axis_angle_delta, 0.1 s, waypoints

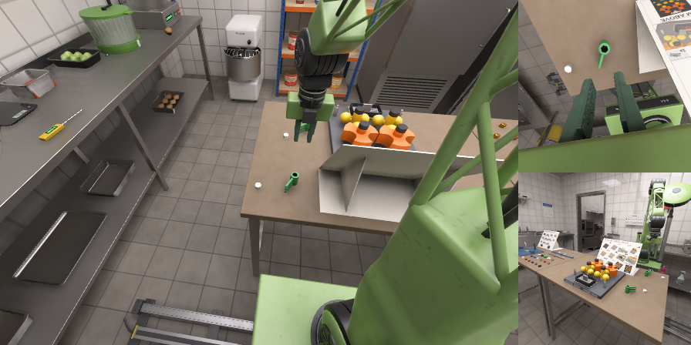R 502 143 204, 0 0 -100, 1 -100 0, 26. Base. Camera 16 205 622, 64 9 -77, 13 -99 0

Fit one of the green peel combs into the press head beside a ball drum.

position: 0.1 0.0 -10.0; rotation: 0.45 0.65 -0.61 0.3; gripper: 4.6
base: 0.0 0.0 0.0
